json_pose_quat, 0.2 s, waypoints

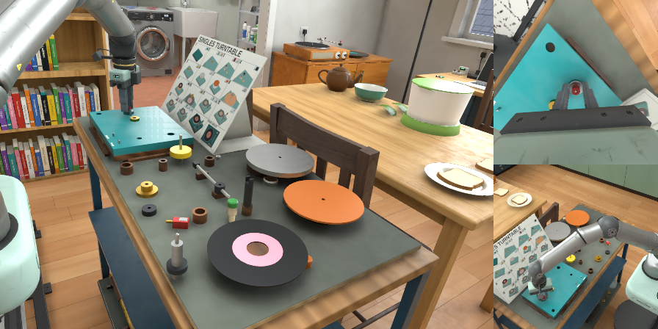R 447 513 874, 0 0 -100, 64 77 0, 26. Base. Camera 155 -609 1249, 51 74 -44, 85 -53 8
{"arm": {"position": [0.447, 0.513, 0.874], "rotation": [0.001, -0.343, -0.939, -0.001], "gripper": 0.026}, "base": [0.000, 0.000, 0.000]}

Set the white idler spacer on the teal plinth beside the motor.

{"arm": {"position": [0.448, 0.512, 0.894], "rotation": [0.001, -0.334, -0.942, -0.001]}}
